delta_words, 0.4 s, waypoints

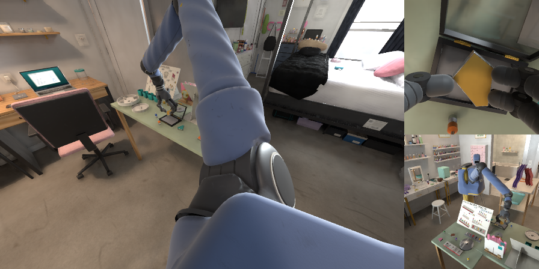R -251 517 893, 14 99 0, 90 -13 -42, 39, tips 0 -31 159, 15 31 160, -15 30 160. Base. Head -66 39. Camera 1375, 0 63 77, 100 0 0

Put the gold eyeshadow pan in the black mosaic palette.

R right 8 down 14 near 6 tipnear 3 ccw 21 tipright 1 close 15t500506497i500495498m500496499 B500500500
